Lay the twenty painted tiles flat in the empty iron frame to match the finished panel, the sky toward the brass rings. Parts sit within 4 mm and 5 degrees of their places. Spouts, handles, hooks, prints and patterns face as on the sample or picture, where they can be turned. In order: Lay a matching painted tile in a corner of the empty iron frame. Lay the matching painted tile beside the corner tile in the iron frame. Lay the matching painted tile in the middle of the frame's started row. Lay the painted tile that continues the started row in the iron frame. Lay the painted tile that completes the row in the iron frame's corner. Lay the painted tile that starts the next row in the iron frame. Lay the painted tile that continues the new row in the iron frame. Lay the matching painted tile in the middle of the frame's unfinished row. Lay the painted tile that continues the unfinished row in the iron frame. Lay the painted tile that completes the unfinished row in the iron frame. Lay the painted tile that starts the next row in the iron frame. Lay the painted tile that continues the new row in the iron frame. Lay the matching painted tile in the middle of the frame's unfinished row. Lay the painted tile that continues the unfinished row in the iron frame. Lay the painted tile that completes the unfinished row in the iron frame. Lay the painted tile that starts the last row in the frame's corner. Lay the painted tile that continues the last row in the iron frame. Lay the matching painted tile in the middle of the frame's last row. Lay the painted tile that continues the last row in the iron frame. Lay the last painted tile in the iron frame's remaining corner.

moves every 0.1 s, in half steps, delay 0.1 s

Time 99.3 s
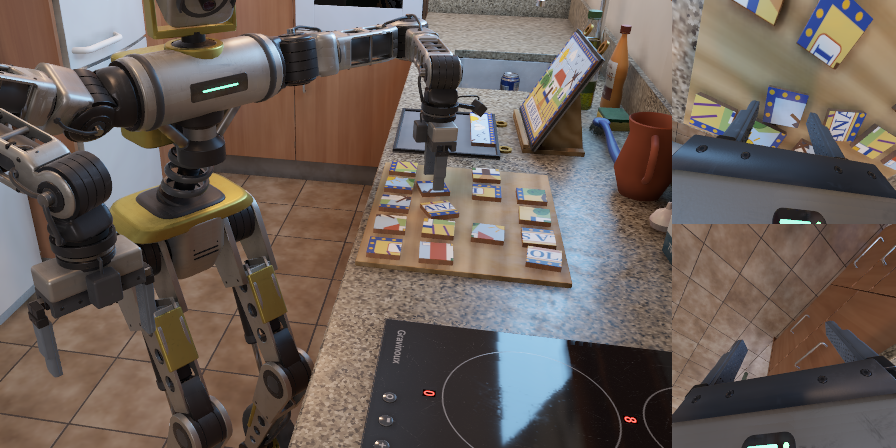C528 R431629415500600500572500569110e370555449 L550638559500600500511500401067e541583631

L500516500
hold
L500502500
hold
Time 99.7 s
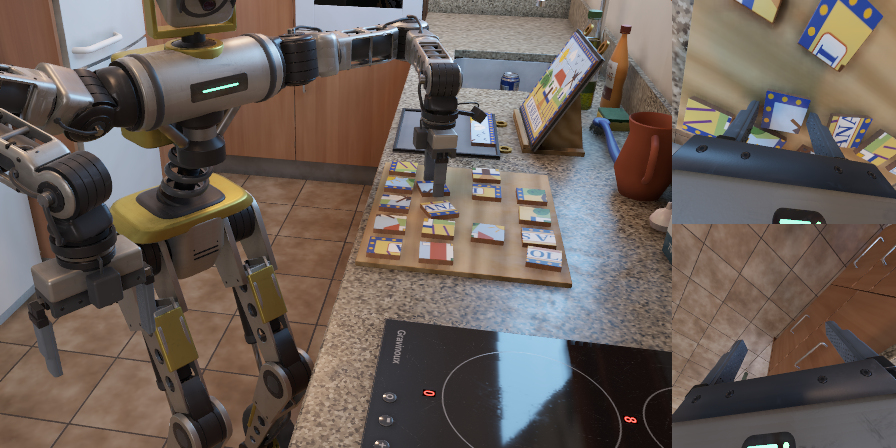C528 R431629415500600500572500569110e370555449 L550641559500600500511500401067e541583631

hold
L500500500500498500481
hold
L500500500500500500500
hold
L500492500
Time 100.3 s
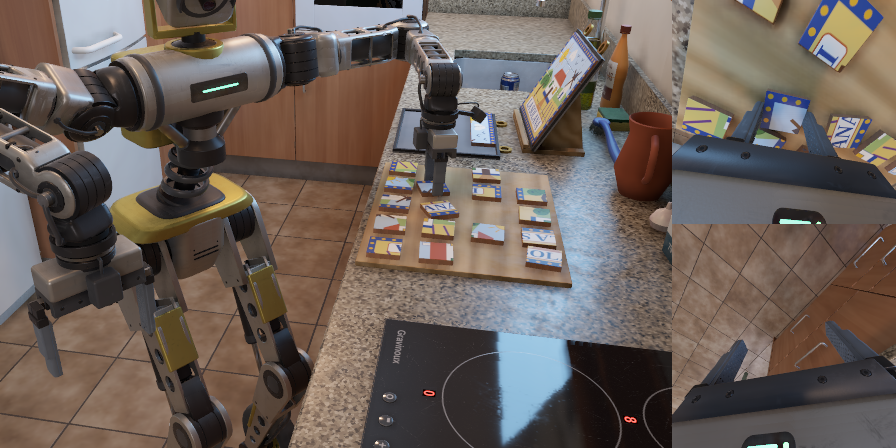C528 R431629415500600500572500569110e370555449 L550641559500600500511500401055e541583631

L500478500
L502470503500504500504
L506472508500508500500
L515478523500522500500
